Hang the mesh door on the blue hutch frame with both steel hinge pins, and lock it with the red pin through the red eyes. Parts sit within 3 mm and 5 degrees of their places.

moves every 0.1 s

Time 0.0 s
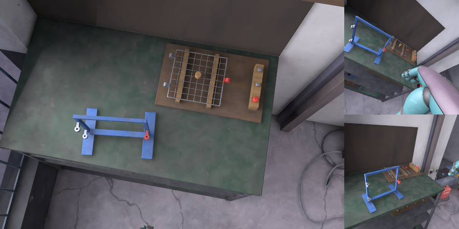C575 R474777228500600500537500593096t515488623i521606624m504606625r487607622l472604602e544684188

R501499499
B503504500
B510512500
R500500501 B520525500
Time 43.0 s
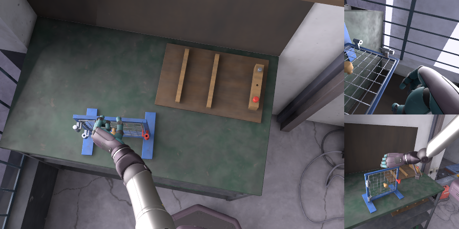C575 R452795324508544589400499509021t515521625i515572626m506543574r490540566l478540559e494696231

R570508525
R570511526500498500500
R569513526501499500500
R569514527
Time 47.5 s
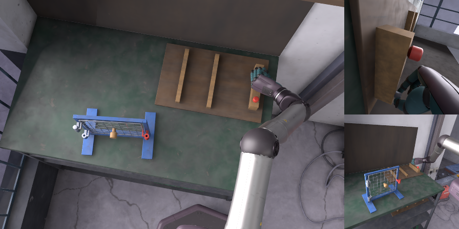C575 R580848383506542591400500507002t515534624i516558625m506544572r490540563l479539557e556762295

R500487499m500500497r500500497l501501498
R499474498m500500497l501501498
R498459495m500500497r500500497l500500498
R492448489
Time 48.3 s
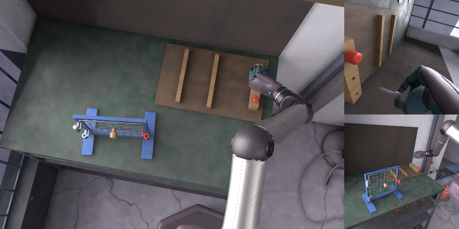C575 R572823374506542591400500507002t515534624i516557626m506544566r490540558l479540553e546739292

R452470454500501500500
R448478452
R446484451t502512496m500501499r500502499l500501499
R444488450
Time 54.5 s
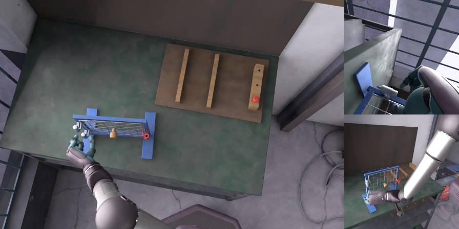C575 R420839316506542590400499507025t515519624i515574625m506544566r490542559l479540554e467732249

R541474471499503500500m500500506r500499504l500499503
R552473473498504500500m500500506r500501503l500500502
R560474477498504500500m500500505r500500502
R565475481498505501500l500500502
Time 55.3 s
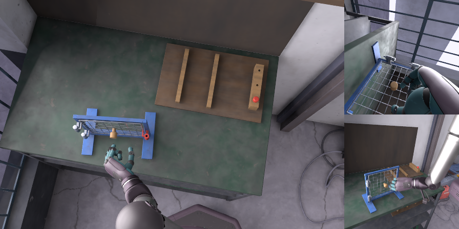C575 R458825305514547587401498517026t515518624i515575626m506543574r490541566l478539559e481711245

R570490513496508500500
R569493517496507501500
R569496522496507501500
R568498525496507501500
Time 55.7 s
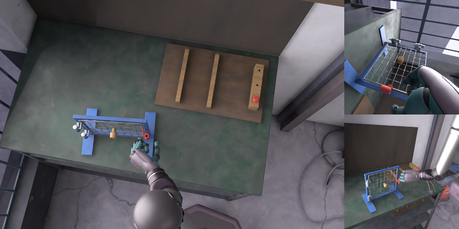C575 R480823311520551584403498525026t515518624i515575626m506543574r490540566l479539559e490707251

R568501527497506500500
R567503528497505500500e527503527
R567506528498504500500
R567508528
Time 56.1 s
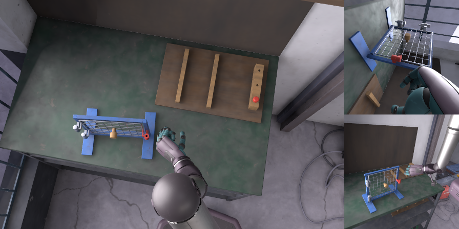C575 R501824320525553581405499530026t515518624i515575626m506543574r490540566l479539559e500707259

R567510528499502500500
R566511528499502500500
R566512527
R566512527499502500500
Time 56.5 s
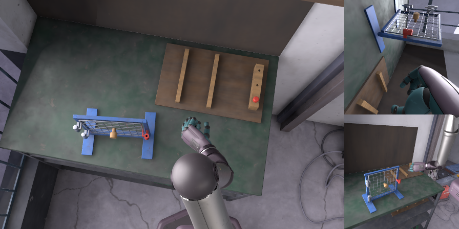C575 R522828329526554580405500532026t515518624i515575626m506543574r490540566l479539559e510712271

R567512527499502500500
R567513527499502501500
R567513527499502501500
R567513526499502500500
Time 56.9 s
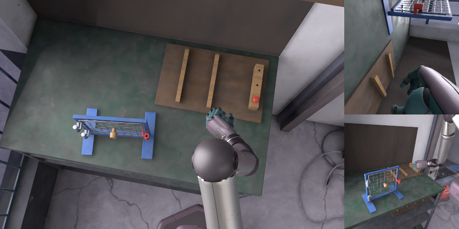C575 R540831337528555579406499534026t515518624i515575626m506543574r490540566l479539559e521719280

R566512526499502500500e533525521
R565512526499503500500
R561514526
R556515525499503500500
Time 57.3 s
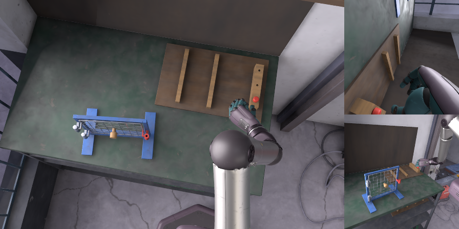C575 R563836347529557577407500536026t515518624i515575626m506543574r490540566l479539559e532727286

R544516521
R531514516
R517510510
hold
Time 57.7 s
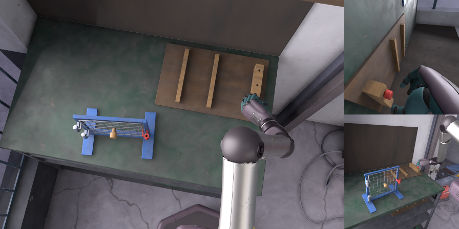C575 R573841352531557576407500537026t515518624i515575626m506543574r490540566l479539559e539734290

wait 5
R500499498
hold
hold
hold
R501507501t500505500i500494500
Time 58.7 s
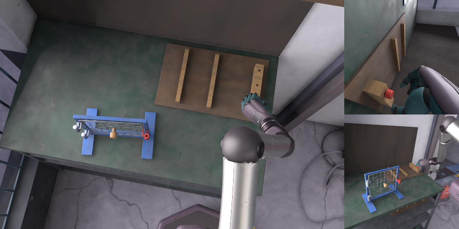C575 R573841352531557576407500537026t515518624i515575626m506543574r490540566l479539559e540734290

R502513503
R503518503499500501500t500505500i500494500
R503515503t500504500i500494500
R502511500t500504500i500494500
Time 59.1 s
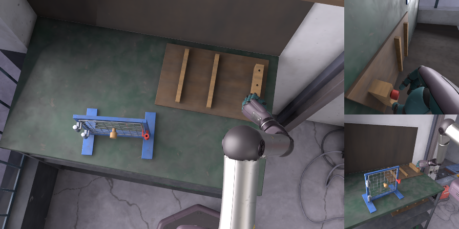C575 R574846353530558576407500538017t515524624i515568626m506543574r490540566l479539559e541738292

Rt500504500i500494500
Rt500504500i500494500
Rt500505500i501494500
R500499499t500505500i501493500
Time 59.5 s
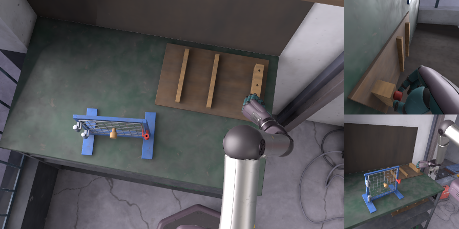C575 R574847353530558576407499537009t515528625i515562626m506543574r490540566l479539559e541740292

Rt500501500i500497499
Rt500505498i501493497m500500499r500500499
R501498499t501509497i502489496m500500497r500500497l500500498
R501492499t501512496i502488496
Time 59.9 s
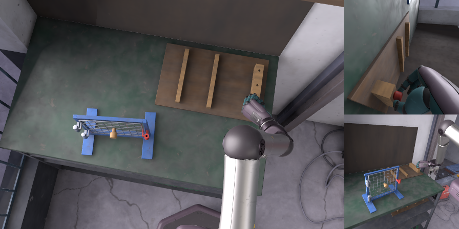C575 R574847353530558576407499537008t515529624i516560625m507544573r490540565l479539559e541739292

R500483499t501512497m500500497r500500497l501500497
R499469498m500500497r500500497
R495457497501501500500i502488496m500500497l501501498
R487448494501502500500m500500497r500500497l500500498
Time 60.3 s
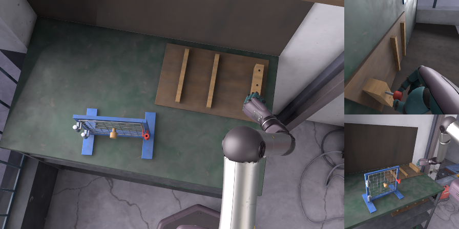C575 R573840353530558576407499538007t515529624i516559625m507544569r491540561l479540556e540733290

R478446490e474452474
R466451485500502500500m500500497r500500497l500500498
R456459479
R448468474m500500497r499501498l500501498
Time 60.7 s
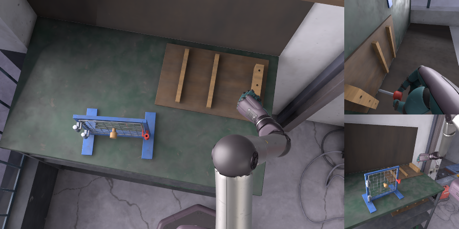C575 R564824350532557575408499540007t515529624i516559626m507544566r491540558l479540553e531718281

R444475470
R440481468500499500500m500501497r500501499l500501498
R439485467
R438488467500498500500r500501499l500501499
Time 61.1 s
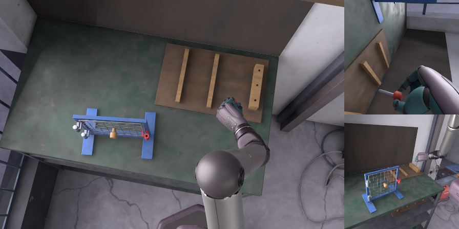C575 R546817341532557575408500540008t515529624i516559626m507545563r490541557l478541551e521707270

R438489466500498500500
R439489466500498500500e472480463
R439489466500498500500r499501499
R438489466500498500500
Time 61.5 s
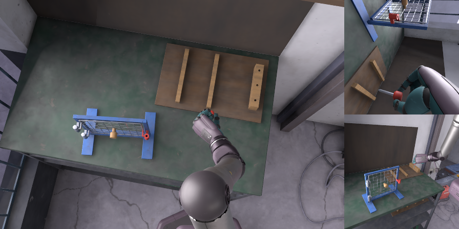C575 R526814330531557576407500538008t515529624i516559626m507545563r490542556l478542551e512700258

R438489466500498500500
R438488467500498500500
R438488467
R438488469
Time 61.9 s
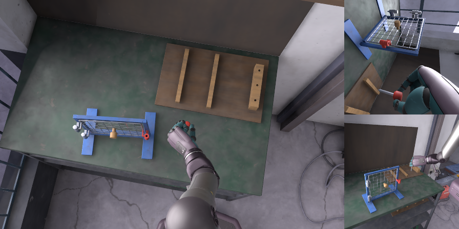C575 R506810321529557577407500536008t515529624i516559626m507545563r489542556l478542551e506695245

R437490471
R437497476
R439505481500501500500
R448513491
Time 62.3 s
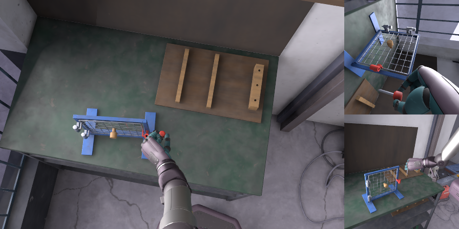C575 R486809313529557577407500536008t515529624i516559626m507545563r489542556l478542551e500694234

R459517501500502500500e463520497
R474516509
R486512512
R495507510
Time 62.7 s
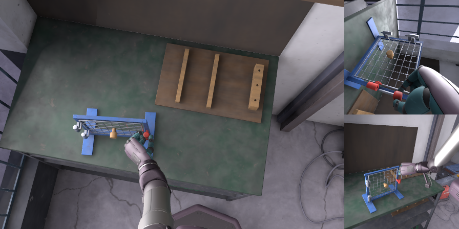C575 R475813314531557576407500537008t515529624i516559626m507545563r489542556l478542551e490699234

hold
hold
hold
hold
R500500500500500501500
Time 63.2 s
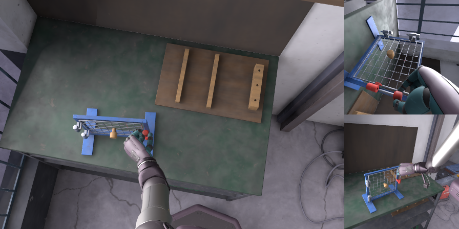C575 R474815316531557576407500537008t515529624i516559626m507545563r489542556l478542551e489700236

R500501501
R500502501
R500503500
R500505499
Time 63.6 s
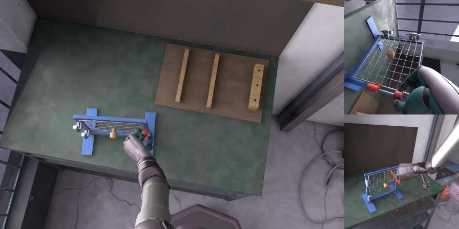C575 R474816316530558576407499538008t515529624i516559626m507545563r489542556l478542551e489701236

R500508499
R501512499
R501516499
R501518499
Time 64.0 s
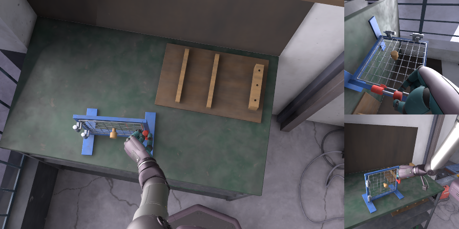C575 R474819316530558576407499538008t515529624i516559626m507545563r489542556l478542551e486704238

R501520500
R501518500
R501515499
R501510499
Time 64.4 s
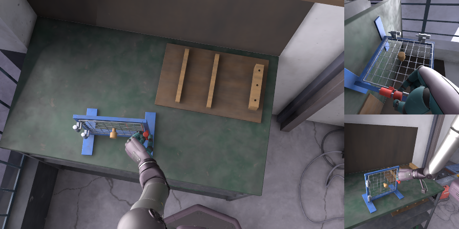C575 R474825316530558576407499537008t515529624i516559626m507545563r489542556l478542551e482709242

R501506499t502512497r500501500
hold
hold
hold
Rt501509498i501491497
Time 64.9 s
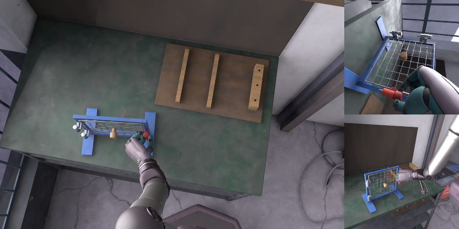C575 R474827316530558576407499537008t516530624i516559626m507545563r490543556l478542551e481710243

R501499499t500503499i500497499
R501498499t500499500i500501500
R500497498t500497500i500503500
R499494494t500495500i500505500
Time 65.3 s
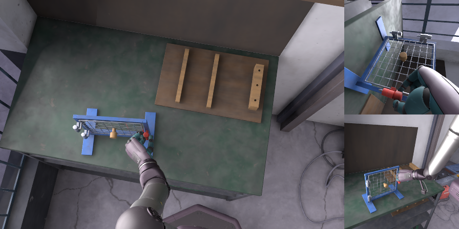C575 R474826316530558576407499537010t515528624i516561626m507545563r490543556l478542551e481710243

R497489489t500490500i500513500m500499505r500498503l500498504
R494481481t500494500i500510500m500499504r500499503l500499503
R491473475t500498500m500499509r500498507l501498506
R489466470r500500504l501500503
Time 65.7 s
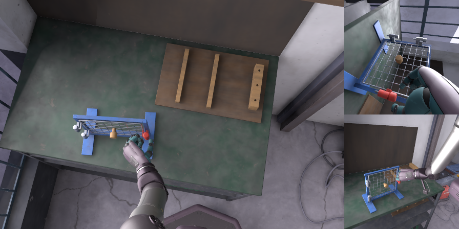C575 R472822312530558576407499537023t515520624i516572626m507544568r490541560l478540555e483705237

R489463467m499500506r500500504l500500503
R489466469i499500500r500500502l500500502
R491471473r500500502
R494481483m500500501
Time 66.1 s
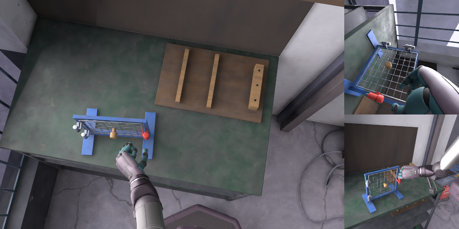C575 R469811302530558576407499537022t515521624i515573626m506543574r490541564l478540558e491696225

Rr500499501l501500501
R500496497r500499501
Ri500499500
Rr500500501
